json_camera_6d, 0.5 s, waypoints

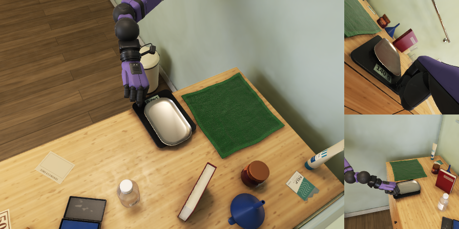R -110 -35 781, -14 83 53, 42 54 -73, 0, tips 22 45 80, 18 50 119, 6 36 87, -9 31 78, -20 32 71. Base. Camera 673, 7 -53 -84
{"arm": {"position": [-0.110, -0.035, 0.781], "rotation": [0.897, -0.119, 0.425, 0.419, 0.537, -0.732], "gripper": 0.000, "thumb": [0.022, 0.045, 0.080], "index": [0.018, 0.050, 0.119], "middle": [0.006, 0.036, 0.087], "ring": [-0.009, 0.031, 0.078], "little": [-0.020, 0.032, 0.071]}, "base": [0.000, 0.000, 0.000]}

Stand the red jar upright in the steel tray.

{"arm": {"position": [-0.105, -0.065, 0.735], "rotation": [0.897, -0.122, 0.425, 0.419, 0.544, -0.727], "gripper": 0.000, "thumb": [0.021, 0.045, 0.080], "index": [0.018, 0.050, 0.120], "middle": [0.006, 0.037, 0.088], "ring": [-0.009, 0.031, 0.078], "little": [-0.019, 0.032, 0.071]}, "base": [0.000, 0.000, 0.000]}
